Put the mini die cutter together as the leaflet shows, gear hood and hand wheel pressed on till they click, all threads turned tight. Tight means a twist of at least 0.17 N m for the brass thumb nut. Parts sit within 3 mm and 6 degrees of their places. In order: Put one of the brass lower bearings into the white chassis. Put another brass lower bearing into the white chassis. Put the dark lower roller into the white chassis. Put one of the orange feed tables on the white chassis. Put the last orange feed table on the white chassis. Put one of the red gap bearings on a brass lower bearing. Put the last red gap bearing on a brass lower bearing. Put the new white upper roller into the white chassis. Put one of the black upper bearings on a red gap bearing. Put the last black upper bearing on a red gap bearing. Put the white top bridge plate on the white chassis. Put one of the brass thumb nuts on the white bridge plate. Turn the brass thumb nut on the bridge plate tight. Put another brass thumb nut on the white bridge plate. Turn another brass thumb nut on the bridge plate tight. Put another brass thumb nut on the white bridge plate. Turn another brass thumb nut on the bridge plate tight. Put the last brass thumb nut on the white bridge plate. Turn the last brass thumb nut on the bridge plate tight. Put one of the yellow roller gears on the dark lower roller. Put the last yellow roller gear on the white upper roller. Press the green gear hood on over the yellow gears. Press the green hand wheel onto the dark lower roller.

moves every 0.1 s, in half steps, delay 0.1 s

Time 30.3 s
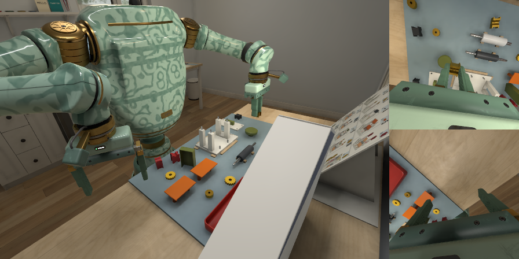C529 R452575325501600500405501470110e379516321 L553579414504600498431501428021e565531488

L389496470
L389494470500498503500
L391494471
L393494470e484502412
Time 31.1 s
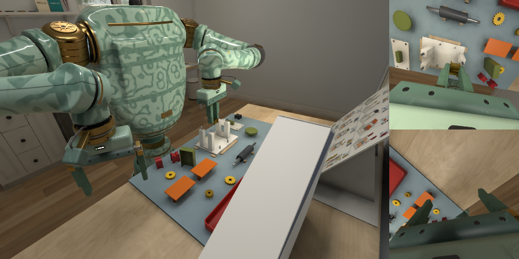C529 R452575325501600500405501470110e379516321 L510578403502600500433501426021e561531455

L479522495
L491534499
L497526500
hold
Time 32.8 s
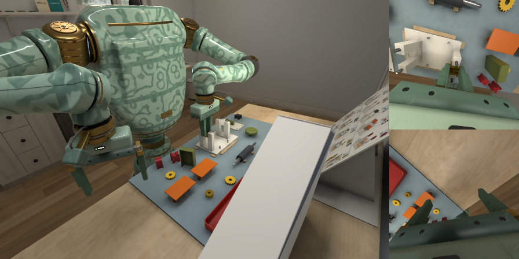C529 R452575325501600500405501470110e379516321 L505592402499600501433500426021e556541454

L500548500
L499546502
L499536502
L499524502
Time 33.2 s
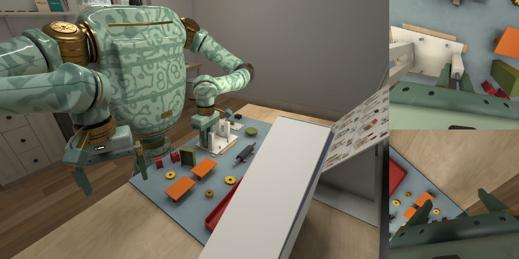C529 R452575325501600500405501470110e379516321 L505602402498600501433499426021e553549457

L499512502
hold
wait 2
R500500507503504500500
R502504518508510499500
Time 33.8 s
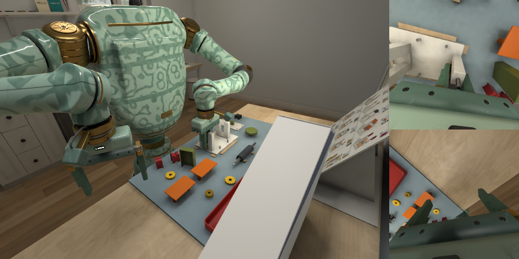C529 R452575325501600500405501470110e379516321 L505604402499600500433499426021e552551458

R503506530517518497500
R505508541522526496500e494492501
R504508552530536497500e493488503
R506506563537546500500e492486501
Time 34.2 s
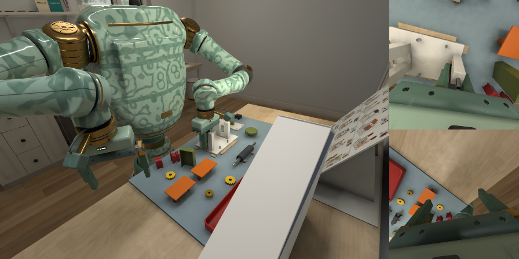C529 R452576330503599510402505482110e379516321 L505604402499600500433499426021e551551458

R509502573545556503500e489488502
R513494578551566505500e487490505
R519486580557576509500e485492507
R527478576566586515500e483490507
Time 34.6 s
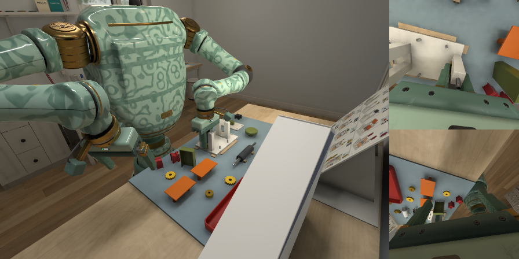C529 R455577345512592537403503523110e377513321 L505604402499600500433499426021e551551458

R534470566571594521500e484490508
R540464551575600529500e481488509
R546460533580604535500e480492510
R549462511584606541500e480492510
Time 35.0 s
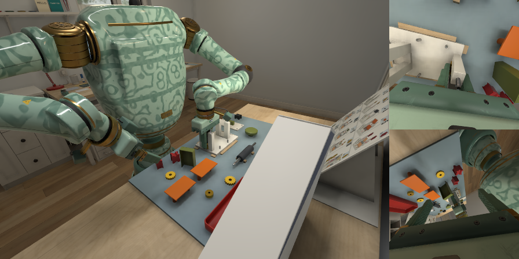C529 R461572359534571562438467571110e374511323 L505604402499600500433499426021e551550458

R549470491586604545500e481492509
R545478471587602547500e483494510
R539490456585598546500e483498510
R527502445582592544500e482498512
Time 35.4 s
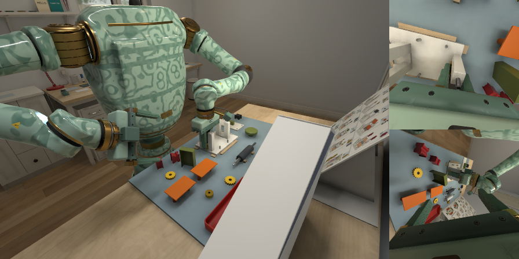C529 R471565358564547561510416554110e370510325 L505604402499600500433499426021e551551458

R516514440577586540500e481498509
R508520441571578538500
R500526448563568533500
R494526457550556526500
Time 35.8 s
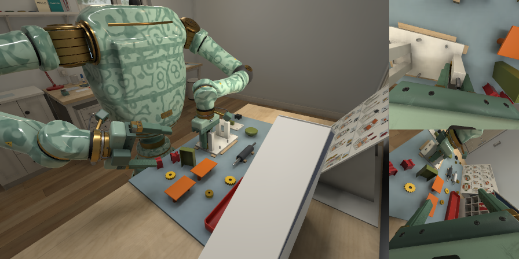C529 R475567347582540541547412492110e367509327 L505604402499600500433499426021e551551458

R490524466539544521500
R492518477528532515500
R495512487516518509500
R499504494506508502500
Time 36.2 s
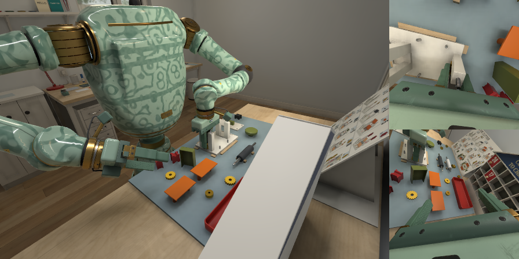C529 R474573338587544522548434442110e365510328 L505604402499600500433499426021e551551458

hold
R499500502500500500500
hold
hold
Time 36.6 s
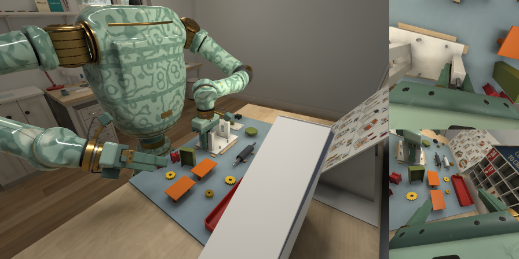C529 R474573337587545520547437438110e365510328 L505604402499600500433499426021e551551458

R501498498502502501500
R509496491505508503500
R516494482511518505500
R523492472520528507500
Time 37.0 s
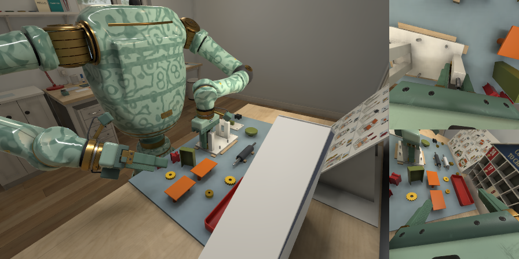C529 R474573337587545519546438436110e365510328 L505604402499600500433499426021e551551458

R527490463527538510500
R530490455533548512500
R529494452541556515500
R524498456547562517500e526500484
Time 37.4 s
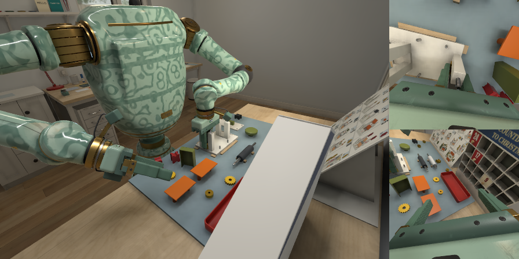C529 R480572329587548505530455416110e369509326 L505604402499600500433499426021e551551458

R518502461552566520500e529502484
R510510473557570524500e534506483
R500516486559572528500e536506481
R489520502559572530500e540506482
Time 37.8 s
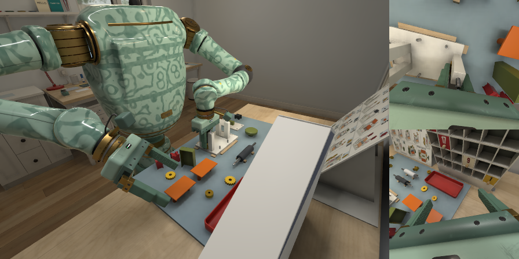C529 R484572321577562486489491401110e375509322 L505604402499600500433499426021e551550458

R478518516556570532500e542504483
R471516531552566535500e540506485
R463512545546562538500e540508485
R457506553541554539500e543510489
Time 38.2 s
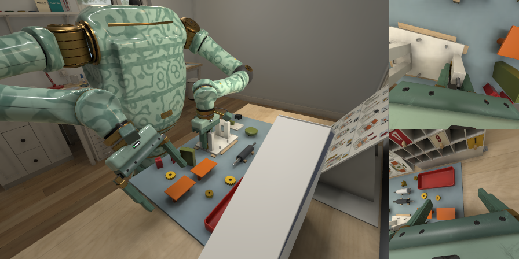C529 R480576323552583482441521422110e383510319 L505604402499600500433499426021e551551458

R456498555534546539500e537508490
R456492555528538537500e536508491
R458488549522532535500e535510493
R462486542517524532500e529510494
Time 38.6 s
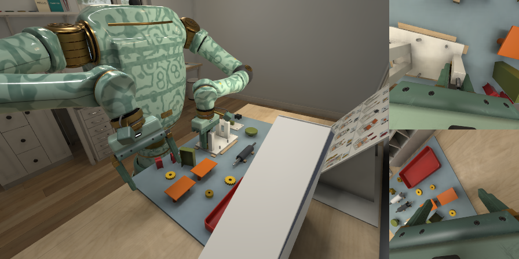C529 R471576334524597492413517454110e391512316 L505604402499600500433499426021e551550458

R468484534511518525500e525508496
R474486526508512520500e520506497
R482490519504508515500e512506497
R489494512
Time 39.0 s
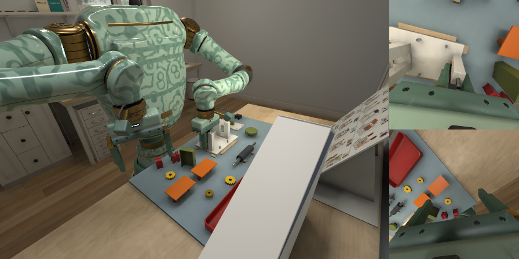C529 R465573342504600499405504468110e396514315 L505604402499600500433499426021e551551458

R495496504500502503500
hold
R500500500
hold
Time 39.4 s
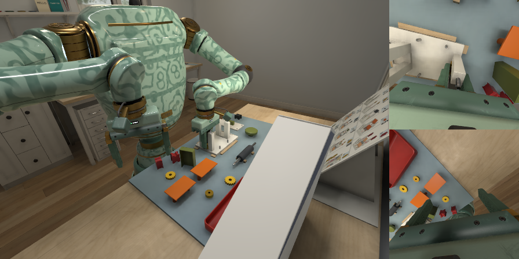C529 R463572343501600500405501470110e397514315 L505604402499600500433499426021e551551458

L500502500500500500510
hold
hold
hold
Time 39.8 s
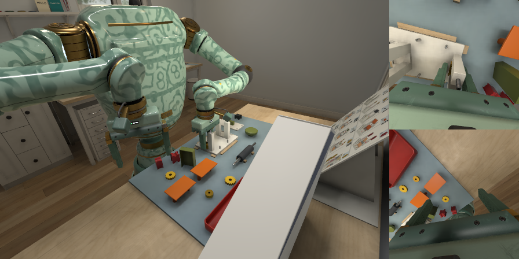C529 R463572343501600500405501470110e397514315 L505604402499600500433499426031e551551458

L499496502
L499476502
L500452500
L500432500
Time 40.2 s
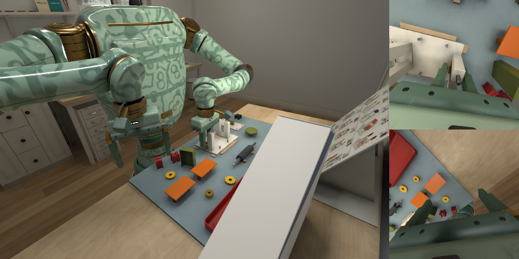C529 R463572343501600500405501470110e397514315 L505601402499600500433499426031e552550458

L500424500e521452478
L498422499
L498424499
L508444496
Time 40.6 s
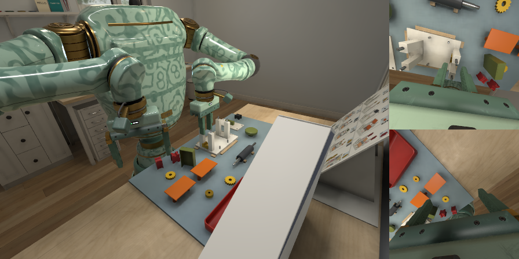C529 R463572343501600500405501470110e397514315 L505586402499600500433499426031e556540453

L519466491502498501500
L533486484502494501500
L545496478500494500500e505500513
L545500478500494500500e504508515
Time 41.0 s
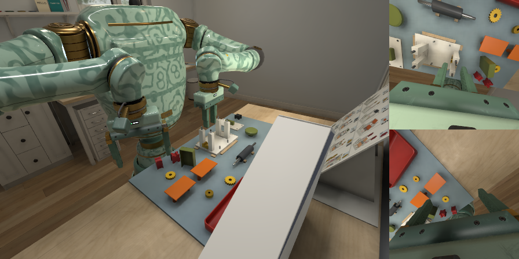C529 R463572343501600500405501470110e397514315 L510579400498600501435500424031e559532452

L538502481500496500500
L542508479498494499500
L553516474498494499503
L569524466500492500500
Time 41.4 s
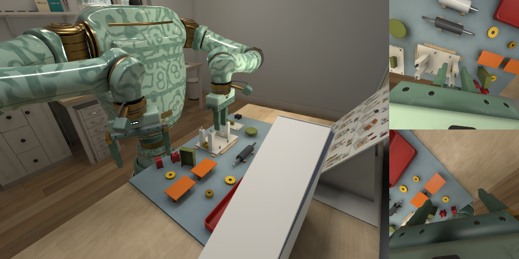C529 R463572343501600500405501470110e397514315 L519580395498600500438499422033e560533454

L584530459500490500500
L590534456498488499500e488524499
L590536456500488497500e484526491
L590534456500488497500
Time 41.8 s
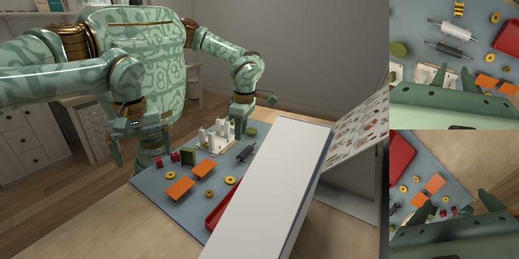C529 R463572343501600500405501470110e397514315 L536587386498600501444499417034e559537455

L590534454498490499503
L589532455498490499500
L585532457500490497500
L563536467498492496500
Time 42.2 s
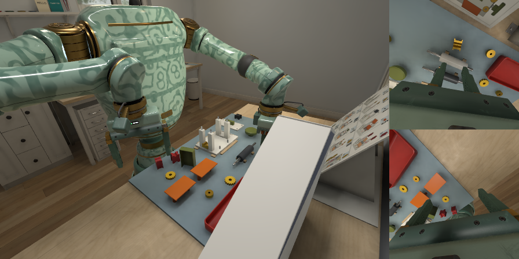C529 R463572343501600500405501470110e397514315 L555594377498600501450500413037e555539450

L540538479
L519526491498498499500
hold
hold
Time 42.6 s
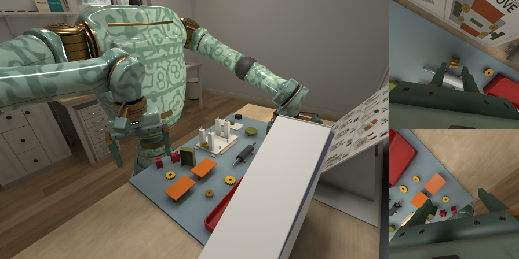C529 R463572343501600500405501470110e397514315 L563601373498600501453500412037e551540444

hold
L500516497500500497500
L501532496498498496500
L500536497
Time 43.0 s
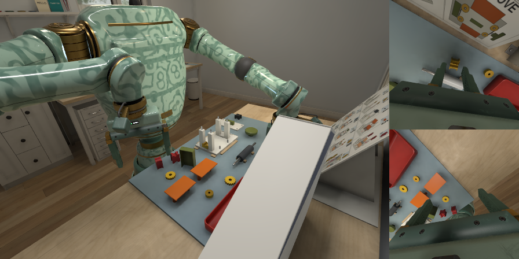C529 R463572343501600500405501470110e397514315 L563603372500600500453500412037e551540443

L500530500
L499518502
hold
hold
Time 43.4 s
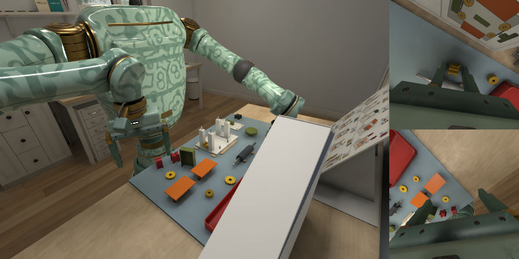C529 R463572343501600500405501470110e397514315 L563608372500600500454500411037e549543443

hold
L500498500500500500463
hold
hold
hold
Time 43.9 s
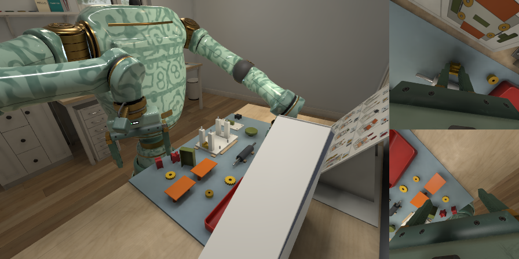C529 R463572343501600500405501470110e397514315 L563608372500600500454500411021e549543443

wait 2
L500474500
L499450502
L495444507500502500500
L488454513
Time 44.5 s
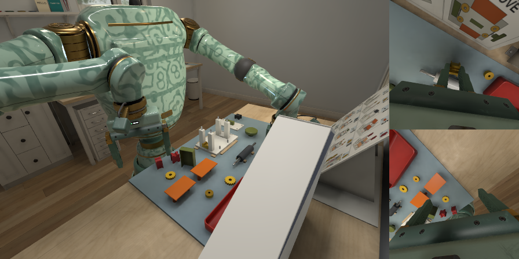C529 R463572343501600500405501470110e397514315 L562602372501600499454500411021e550541444

L480464525500504500500
L470470538502506501500
L456470557502508501500
L444464571500510503500
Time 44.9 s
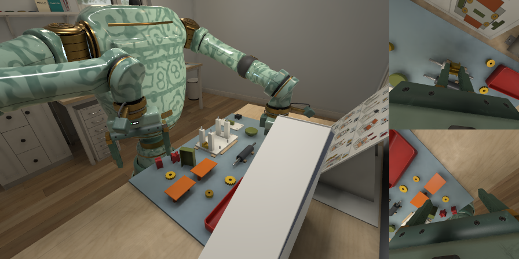C529 R463572343501600500405501470110e397514315 L558595378501600499451500413021e555540450

L436462579500512503500
L435460581502512501500
L435460581502512501500
L435460581500510503500
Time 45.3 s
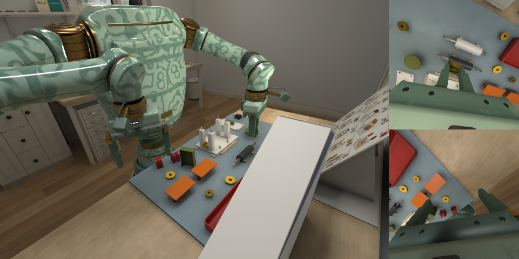C529 R463572343501600500405501470110e397514315 L545586394501600498444499417021e561538464

L437462581502512504500e517478549
L440464577503512502500e512478541
L448474566502510501500e508482533
L457486553502506501500e506490526
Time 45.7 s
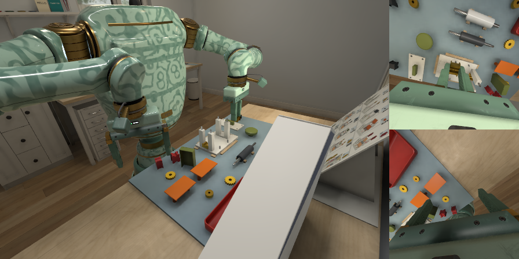C529 R463572343501600500405501470110e397514315 L533579411500600499437499422021e565533475

L466496540502506501500
L473500530
L475502531502504501500
L475506531502504501500
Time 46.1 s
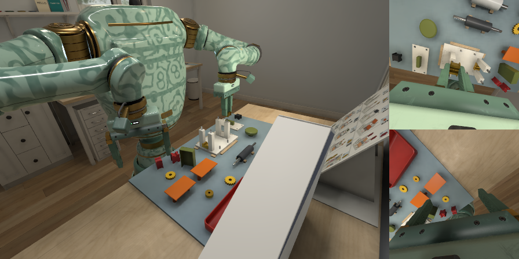C529 R463572343501600500405501470110e397514315 L526578419500600499434499425021e566532479

L482522522
L491534509500502500500
L498526503
hold
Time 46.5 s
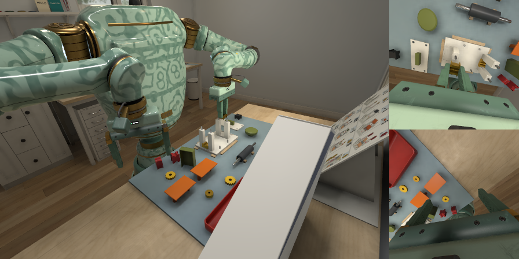C529 R463572343501600500405501470110e397514315 L523583422499600500433499426021e565534482

hold
L500498500
L500500500
L500506500
L500512500
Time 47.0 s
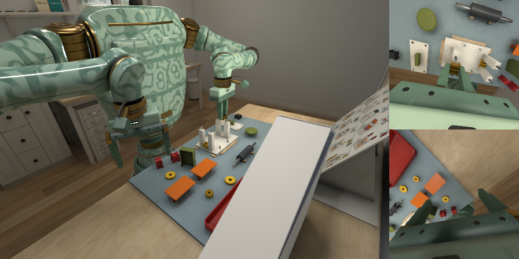C529 R463572343501600500405501470110e397514315 L523583422499600499433499426021e564535482

L502514501
L502512501
L500506500
hold
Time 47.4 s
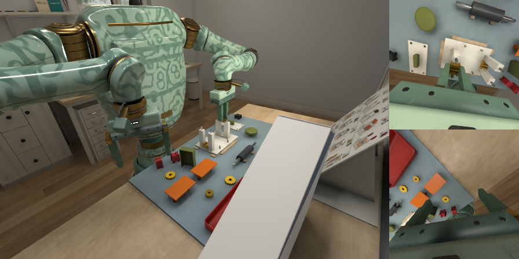C529 R463572343501600500405501470110e397514315 L524586422499600499433499426021e563537483

hold
hold
L499518502
L499538502e485532511
